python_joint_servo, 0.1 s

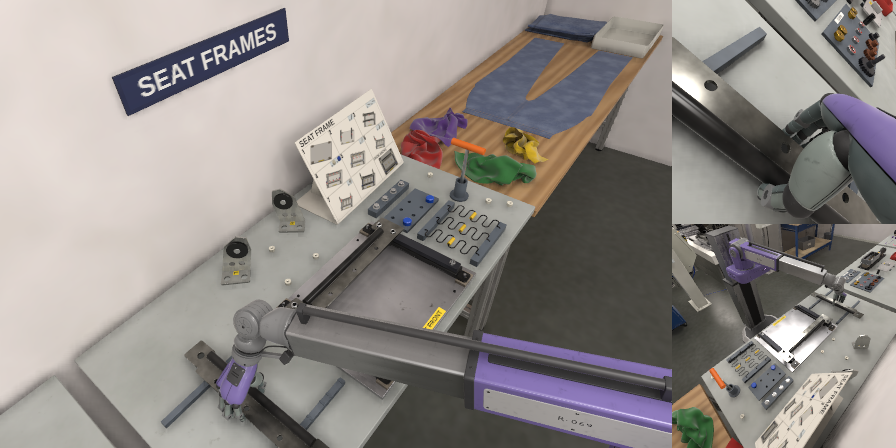R joints -16 81 309 28 -75 -82, 783 294 23, 1 -16 -99, -4 99 -16, 54, tips 15 14 123, 20 83 123, 4 82 123, -13 82 119, -28 78 107. Torso joints 716. Base. Camera 307 521 999, 48 -56 -68, -79 -62 -4
arm.servo_j([-0.280, 1.410, 0.309, 0.490, -1.313, -1.431])
arm.gripper.move(0.054)
arm.move_thumb(0.015, 0.014, 0.123)
arm.move_index(0.020, 0.083, 0.123)
arm.move_middle(0.004, 0.082, 0.123)
arm.move_ring(-0.013, 0.082, 0.119)
arm.move_little(-0.028, 0.078, 0.107)
torso.move(0.716)
base.move(0.000, 0.000, 0.000)

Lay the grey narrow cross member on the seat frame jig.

arm.servo_j([-0.278, 1.436, 0.304, 0.487, -1.332, -1.417])
arm.gripper.move(0.040)
arm.move_thumb(0.019, 0.059, 0.104)
arm.move_index(0.020, 0.053, 0.118)
arm.move_middle(0.004, 0.065, 0.119)
arm.move_ring(-0.012, 0.075, 0.119)
arm.move_little(-0.027, 0.078, 0.108)
